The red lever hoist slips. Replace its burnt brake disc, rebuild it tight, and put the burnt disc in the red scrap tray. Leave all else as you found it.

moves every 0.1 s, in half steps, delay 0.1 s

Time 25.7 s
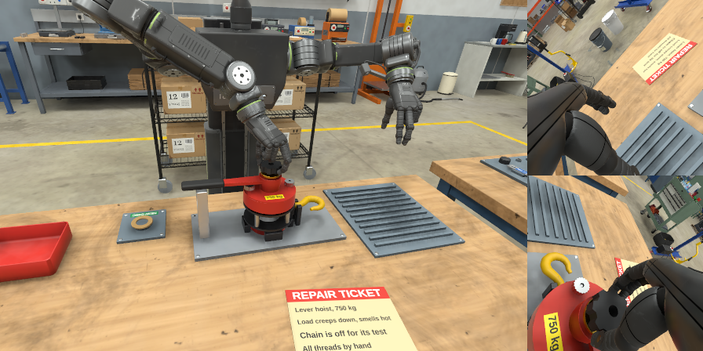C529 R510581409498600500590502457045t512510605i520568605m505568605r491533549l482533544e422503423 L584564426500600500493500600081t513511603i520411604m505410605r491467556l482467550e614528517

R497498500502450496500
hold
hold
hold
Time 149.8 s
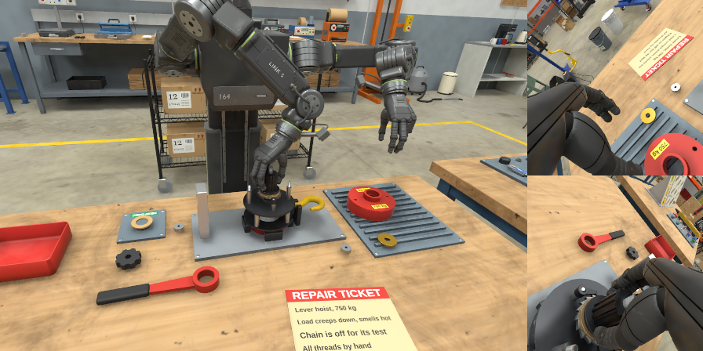C529 R510593409500600500417500444032t513517604i520561605m505561605r491533555l482533550e471503431 L583572427500600500492500600060t512497605i520424605m505424606r492466555l482467550e614531518

R497500503500490500500t500504500i500498500m500501500e493504493
R499500501501480501500t500502500i500499500m500498499e486506488
R499500501501462501500t500510498i499496499m500494498r500501499l500500499e473508482
R496500501500426500500t501514497i499493499m500491498r500500497l501500498e443510468
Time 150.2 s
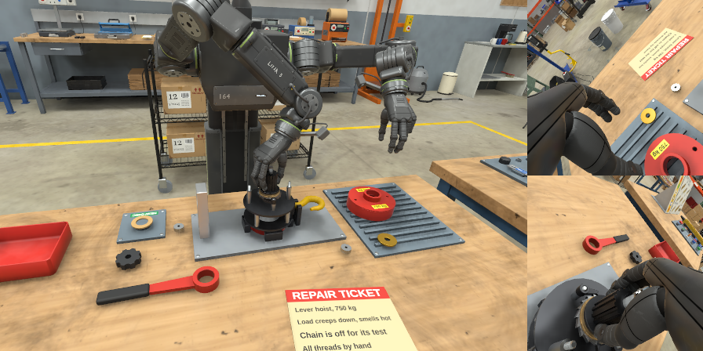C529 R510593409499600500423500436030t513518605i520561605m505560605r491533555l482533549e469504430 L583572427500600500492500600060t512497605i520424605m505424606r492466555l482467550e614530518

R497500500500394500500t501516496i499492498m500491497
R497498500501370499500t500514497m500493498r500500498l501500498
R499498501501360499500t500516495m500492497r500500498l500500498e397494470
R498498504501356499500t500519494i500493498r500500498e366532454
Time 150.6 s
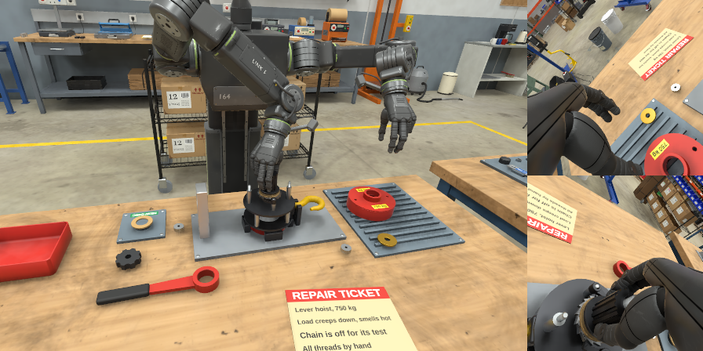C529 R510593408499600500479500402028t513518604i519559605m505559605r492533552l482533547e455502425 L582572427500600500492500600060t512497605i520424605m505424606r492466555l482467550e614531518

R497498503500356500500t501520494i499492498m500492497r500500498l500500498e351546455
R499498501499356499500m500491497r500500498
R497498503499358499500t501519495r500500498l500501498
R497500503501358499500e404516498
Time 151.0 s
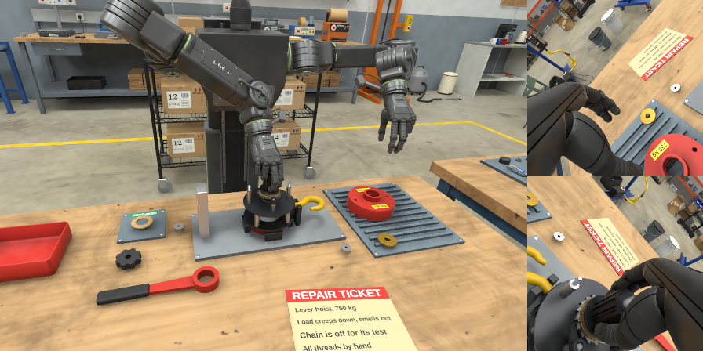C529 R510593409499600500557501418027t513519604i519559605m506559605r492533550l482534545e433508419 L582572427500600500492500600060t512497605i520424605m505424606r492466555l482467550e614531518

R496500504503362500500e442494507
R497500503503382497500r500501499l500501499e484474512
R499498499500406494500e493492504
R501498499500426494500
